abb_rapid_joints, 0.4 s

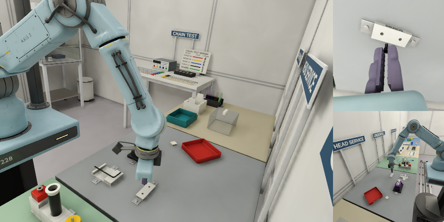R joints -16 49 2 102 -12 33 -19, 556 160 65, 0 0 -100, -52 85 0, 6. Torso joints 576. Camera 824 -240 498, -44 81 -39, 85 51 10
MoveAbsJ [-16.4,49.3,2.2,102.1,-12.3,33.3,-19.0], vmax, fine, tool0;
g_MoveTo 6.0;
Set_torso [575.6];

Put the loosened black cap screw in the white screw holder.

MoveAbsJ [-17.1,51.5,-0.3,101.1,-8.2,31.3,-11.7], vmax, fine, tool0;
g_MoveTo 0.2;
